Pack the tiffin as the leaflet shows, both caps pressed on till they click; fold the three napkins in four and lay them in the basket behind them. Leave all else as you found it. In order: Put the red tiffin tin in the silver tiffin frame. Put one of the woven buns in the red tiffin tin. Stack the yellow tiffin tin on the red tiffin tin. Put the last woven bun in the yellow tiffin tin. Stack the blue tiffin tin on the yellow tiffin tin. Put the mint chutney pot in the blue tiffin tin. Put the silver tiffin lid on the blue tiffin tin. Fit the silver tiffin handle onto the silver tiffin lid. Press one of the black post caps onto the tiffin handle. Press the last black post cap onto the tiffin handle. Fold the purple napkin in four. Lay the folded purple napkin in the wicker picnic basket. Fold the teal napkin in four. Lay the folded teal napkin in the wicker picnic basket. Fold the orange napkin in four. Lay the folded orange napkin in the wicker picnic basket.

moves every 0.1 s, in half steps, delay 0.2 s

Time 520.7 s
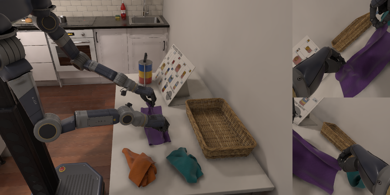C534 R522673436536593512588462528000t516548621i523555624m506555624r490543556l478542551e409629391 L511673491539592495409539513000t516439616i524450624m505459618r490457556l478458551e401625537

R482462498 L490466499
R482462498 L488468499e503492516
R482464498 L486468499e501492516
R484464499 L486468499
R484462499 L488466499
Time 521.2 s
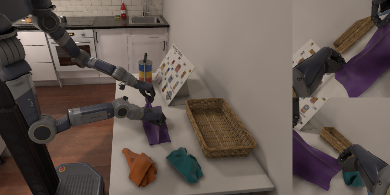C534 R518663436536593512588462528000t516548621i523555624m506555624r490543556l478542551e405631391 L509664490537593495408538513000t516439616i524450624m505459618r490457556l478458551e401623541

R484462499 L488466499
R484462499 L486468499
R484462499 L486470499
R484462499 L486468499
R484462499 L486468499
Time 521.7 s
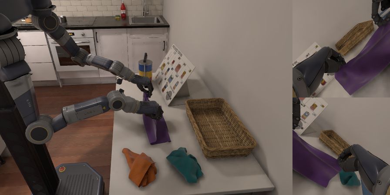C534 R514653436536593512588462528000t516548621i523555624m506555624r490543556l478542551e402631391 L506656490537593495408538513000t516439616i524450624m505459618r490457556l478458551e400622544

R484462499 L486468499e503490512
R484462499 L486468499
R486462499e507496491 L486468499
R484462499e509498489 L482470498
R484462499 L480470498
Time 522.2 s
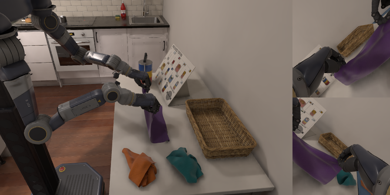C534 R510643435536593512588462528000t516548621i523555624m506555624r490543556l478542551e401631392 L503647490537593495408538513000t516439616i524450624m505459618r490457556l478458551e399620547

R480464498 L480472498
R478464498 L478472498
R476468498 L476474498
R474468498 L474476498
R472470497 L474478496
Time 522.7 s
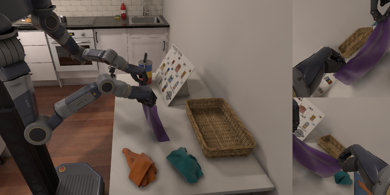C534 R505633435536593512588462528000t516548621i523555624m506555624r490543556l478542551e402631390 L498639490537593495408538513000t516439616i524450624m505459618r490457556l478458551e398620548

R470472497 L472478497
R468474497 L470480497e491498505
R468476497 L470482497
R466478497 L472480497
R464478497 L470482497
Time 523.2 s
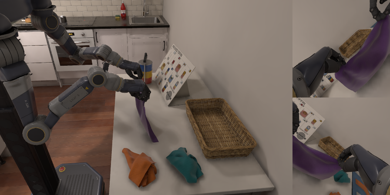C534 R498625434536593512588462528000t516548621i523555624m506555624r490543556l478542551e400632391 L491634489537593495408538513000t516439616i524450624m505459618r490457556l478458551e395621549

R464478497 L470482497
R466480497 L470482497
R468480495 L472484497
R472484495 L476486498
R480488498 L484490499
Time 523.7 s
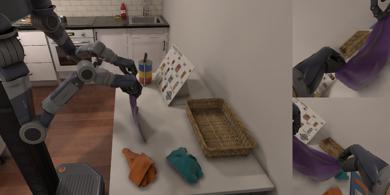C534 R489619434536593512588462528000t516548621i523555624m506555624r490543556l478542551e396633393 L484629488537593495408538513000t516439616i524450624m505459618r490457556l478458551e391622549

R488492499 L490494497
L494496499
hold
hold
hold
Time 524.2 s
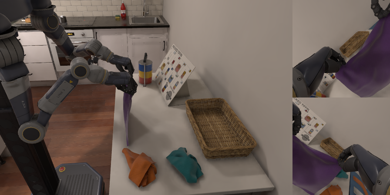C534 R485617433536593512588462528000t516548621i523555624m506555624r490543556l478542551e394633394 L480627488537593495408538513000t516439616i524450624m505459618r490457556l478458551e390622549

hold
hold
hold
B493500500
B479500500
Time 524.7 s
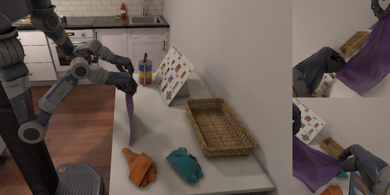C534 R485617433536593512588463528000t516548621i523555624m506555624r490543556l478542551e394633394 L480626488537593495408538513000t516439616i524450624m505459618r490457556l478458551e390622549

B463500500
B454500500
B452500500
B459500499
B472500499
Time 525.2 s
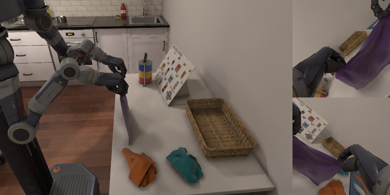C534 R472617432535593512588463528000t516548621i523555624m506555624r490543556l478542551e380633393 L467627487537593495408537513000t516439616i524450624m505459618r490457556l478458551e376622547

hold
L518508500
R514506501
hold
hold
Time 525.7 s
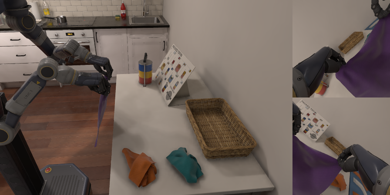C534 R458616431536593511588462528000t516548621i523555624m506555624r490543556l478542551e368633392 L454626486537593495408538513000t516439616i524450624m505459618r490457556l478458551e364622546

hold
hold
hold
hold
hold
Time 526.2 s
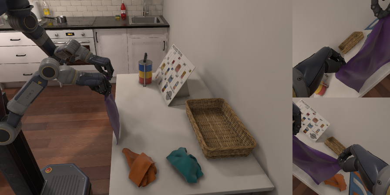C534 R458616431536593512588462528000t516548621i523555624m506555624r490543556l478542551e368633392 L453626486538593495408538513000t516439616i524450624m505459618r490457556l478458551e364622546

hold
hold
hold
hold
hold
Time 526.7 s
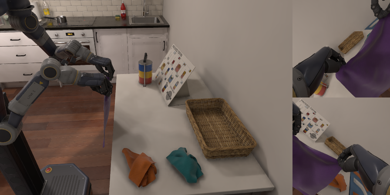C534 R459617431536593512588463528000t516548621i523555624m506555624r490543556l478542551e368633392 L454626486537593495408538514000t516439616i524450624m505459618r490457556l478458551e364622546

hold
hold
hold
hold
hold
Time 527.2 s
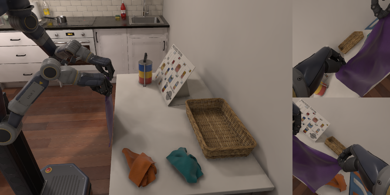C534 R459617431536593512588463528000t516548621i523555624m506555624r490543556l478542551e368633392 L454627486537593495408538513000t516439616i524450624m505459618r490457556l478458551e364622546

hold
hold
hold
hold
hold
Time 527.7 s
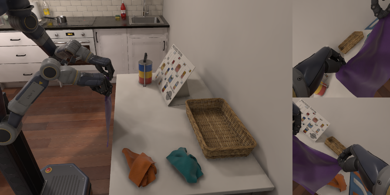C534 R459617431536593512588463528000t516548621i523555624m506555624r490543556l478542551e368633392 L454626486537593495408538513000t516439616i524450624m505459618r490457556l478458551e364622546

hold
hold
hold
hold
hold
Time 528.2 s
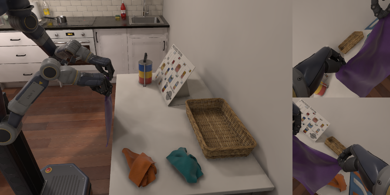C534 R459617431536593512588463528000t516548621i523555624m506555624r490543556l478542551e368633392 L454626486537593495408538513000t516439616i524450624m505459618r490457556l478458551e364622546

hold
hold
hold
hold
hold
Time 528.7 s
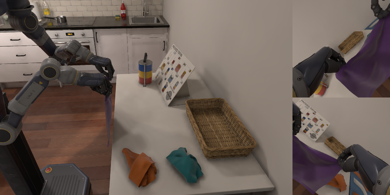C534 R459617431536593512588463528000t516548621i523555624m506555624r490543556l478542551e368633392 L454626486537593495408538513000t516439616i524450624m505459618r490457556l478458551e364622546

hold
hold
hold
R494500499 L494500499
R490502499 L490500499
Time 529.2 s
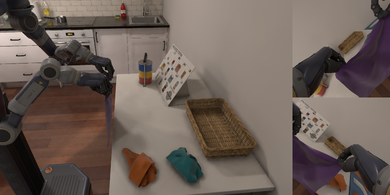C534 R459617431536593512588463528000t516548621i523555624m506555624r490543556l478542551e368633392 L454626486537593495408538513000t516439616i524450624m505459618r490457556l478458551e364622546

R484504499 L484500499
R478506498 L480502500
R472510498 L474504500
R472512498 L472506498
R478518500 L478514498
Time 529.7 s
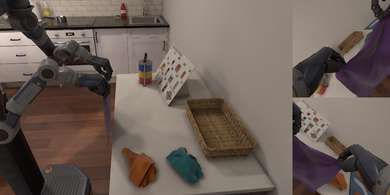C534 R456618431536593512588463528000t516548621i523555624m506555624r490543556l478542551e364634395 L452627486537593495408538513000t516439616i524450624m505459618r490457556l478458551e361623546

R486526499 L484520499
R492530499 L490524499
R496530500 L496526500
R500530498 L498528500
R502530498 L498528500
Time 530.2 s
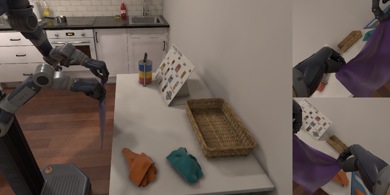C534 R451624431536593512588462528000t516548621i523555624m506555624r490543556l478542551e351634404 L447631485537593495408538513000t516439616i524450624m505459618r490457556l478458551e355623546

R508526499 L502526498
R516522499 L506524501
R524516500498500502500 L514518501500500502500
R526510502 L520514500
R528506502500500502500 L524508500500500502500
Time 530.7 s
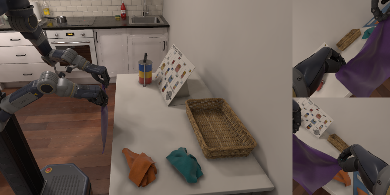C534 R454631431536593511588463528000t516548621i523555624m506555624r490543556l478542551e347634407 L448639485537593495408538514000t516439616i524450624m505459618r490457556l478458551e352623547

R528504502500500502500 L526504502500500502500
R528504502500500502500 L524504502500500502500
R526508502500500502500 L524504502
R524512502500500502500 L524506502502500502500
R524516502500500502500 L524508502
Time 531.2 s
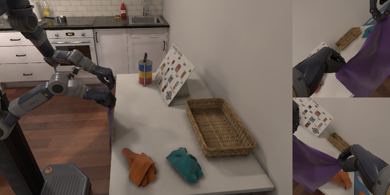C534 R462634431533594510589465529000t516548621i523555624m506555624r490543556l478542551e358634399 L455642486535594494407535514000t516439616i524450624m505459618r490457556l478458551e357624545

R522518502500500502500 L522510502500500502500
R520518502500500502500 L520512502
R520520500500500502500 L520514502
R520520500498500502500 L518516502500500502500
R520520502498500502500 L518518500
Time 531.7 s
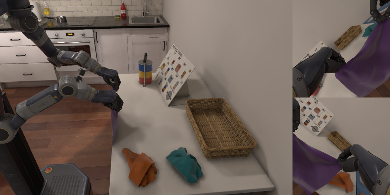C534 R469638432531595510590468529000t516548621i523555624m506555624r490543556l478542551e365634394 L461644486533594495407533514000t516439616i524450624m505459618r490457556l478458551e363623544

R520520502500500502500 L518518502502500502500
R520520502500500502500 L518518502
R520520502500500502500 L518518502500498502500
R518520502500500502500e523494484 L516518501
R520520502500500502500 L516518501500500502500
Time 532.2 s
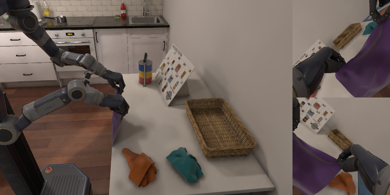C534 R474644432528595509591470529000t516548621i523555624m506555624r490543556l478542551e370633392 L466649487531595496406531514000t516439616i524450624m505459618r490457556l478458551e367623544

R520520502 L516518501
R520520502500500502500 L518518502
R520520502498500502500 L518518502502500502500
R520520502498500502500 L518516502
R520520502500500502500 L518516502500500502500
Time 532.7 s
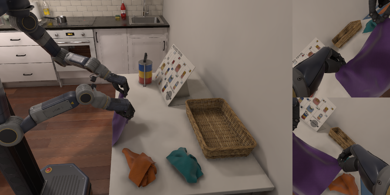C534 R481651433526596509592473529000t516548621i523555624m506555624r490543556l478542551e376631388 L472655487529596495405529513000t516439616i524450624m505459618r490457556l478458551e371622543

R518520500500500502500 L516518501
R520520502 L516518501500500502500
R520520502500500502500 L518518504
R520520502 L518518502500500502500
R520520502500500502500 L518518502
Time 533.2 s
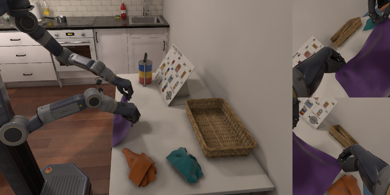C534 R487657433524597508592475530000t516548621i523555624m506555624r490543556l478542551e382629387 L478660488526596496405527514000t516439616i524450624m505459618r490457556l478458551e377620543

R520520502498500502500 L518516502502500502500
R518520502498500502500 L516518501
R518520502500500502500 L516518501500500502500
R520518504500500502500 L518518502500500502500
R520518502 L518518502500500502500
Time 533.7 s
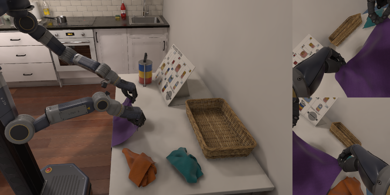C534 R493663434521597506593478530000t516548621i523555624m506555624r490543556l478542551e388627387 L483666488524597497404524514000t516439616i524450624m505459618r490457556l478458551e382619541

R520520502500500502500 L518518502500500502500
R520520500 L518518502e527486494
R520520502500500502500 L518516502500500502500
R520520502 L516518501
R520520502498500502500 L516518501502500502500
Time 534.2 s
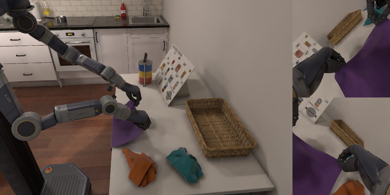C534 R499669435519598506593480530000t516549621i523555624m506555624r490543556l478542551e395624387 L489671489522597496404522514000t516439616i524450624m505459618r490457556l478458551e388616539

R520518502498500502500t501509496 L516518501
R520518502500500502500 L518516502
R520520502500500502500 L518516502500500502500
R520518502 L518516502
R520518502500500502500 L518518502500500502500
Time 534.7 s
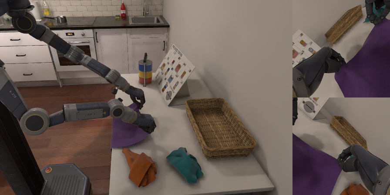C534 R505675435517598505594483530000t516549621i523556624m506555624r490543556l478542551e402620390 L494677489520598497403520514000t516439616i524450624m505459618r490457556l478458551e393613536

R520518502 L516518501
R522518502498500502500 L516516501502500502500
R520518502 L518514502
R518516502 L520510502500500504500
R514512501500500502500 L516506501499500506500
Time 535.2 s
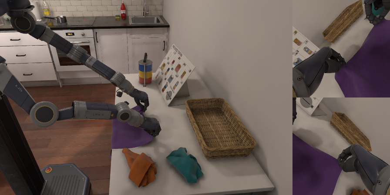C534 R511681435514599505594485531000t516549621i523556624m506555624r490543556l478542551e410614395 L499682490517598497403518514000t516439616i524450624m505459618r490457556l478458551e400610532

R508506501 L512500501
R504502502 L506498501502500502500
R498500500
hold
hold
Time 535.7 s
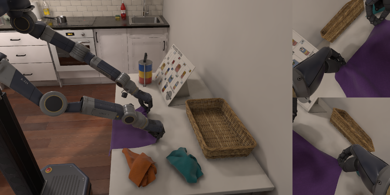C534 R516684436513599504594486531000t516549621i523556624m506555624r490543556l478542551e416608401 L504684490514599498402514514000t516439616i524450624m505459618r490457556l478458551e406606527

hold
hold
hold
hold
R492496499 L494498499
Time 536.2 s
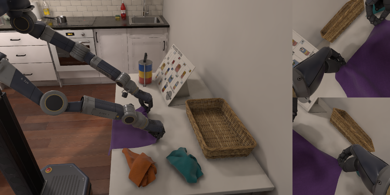C534 R516684436513599504594486531000t516549621i523556624m506555624r490543556l478542551e416608401 L504684490514599498402514514000t516439616i524450624m505459618r490457556l478458551e406606526

hold
hold
hold
hold
hold
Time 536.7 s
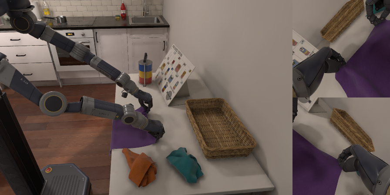C534 R515684436513599504594486531000t516549621i523556624m506555624r490543556l478542551e416609401 L504684490514599498402514514000t516439616i524450624m505459618r490457556l478458551e406606527

hold
hold
R496496502500500498500 L496498500500500498500
R496496502500500496500 L498498500498500496500
R498496500503500494500 L500498500499500494500
R500496498503502492500 L502498502499500492500
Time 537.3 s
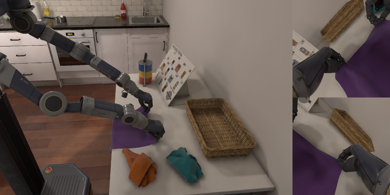C534 R516684436514599504594486531000t516549621i523556624m506555624r490543556l478542551e415609401 L504684490514599498402514514000t516439616i524450624m505459618r490457556l478458551e405606527

R502496500503502490500 L504498502499500490500
R504496502503500488500 L504498502499498488500
R502498502503500488500 L502498500499500488500
R500498500503500490500 L502498500499500490500
R498496500503500494500 L502498502499500494500
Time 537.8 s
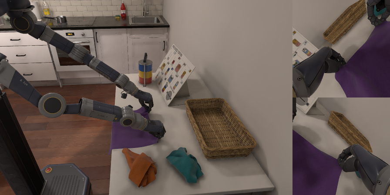C534 R518684436521597507593478530000t516549621i523556624m506555624r490543556l478542551e414610401 L506684491522597497404522514000t516439616i524450624m505459618r490457556l478458551e403609526

R498494500502500496500 L498498500498500496500
L498498500
hold
hold
hold
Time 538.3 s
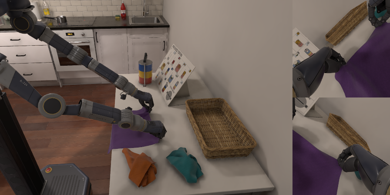C534 R519684436526596509592472529000t516548621i523556624m506555624r490543556l478542551e414611401 L507684491527596496405528513000t516439616i524450624m505459618r490457556l478458551e402611526

hold
hold
hold
R494494501
hold
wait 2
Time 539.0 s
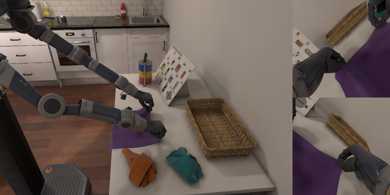C534 R519684436526596509592472529000t516548621i523556624m506555624r490543556l478542551e414611401 L507684491528596496405528514000t516439616i524450624m505459618r490457556l478458551e402611525

Rt500507497i499494498m500495497r500499501l500500501 L496496500t503492495i496511495m500499500r500501501l500500501
R496494500t500498500i499499500m500499499r500498504l500500503 L496494500t501504502i498504498m500493504r500502503l501502502
R496492500t499487503i500505501m501505501r500498507l501498506 Lt500523507i500492500m501483506r500501505l501503505
R494490499t498484503i500505501m501506501r500498508l501498507 L496496500t500524508i501493501m501484507r500501505l501502507
Rt498479503i501510501m501512501 L496494500t500536509i501487502m501473508
R494492501t499491501i500504500m500504500r500499503l500499503 L496494500t499537510i501492502m502475509r500500502
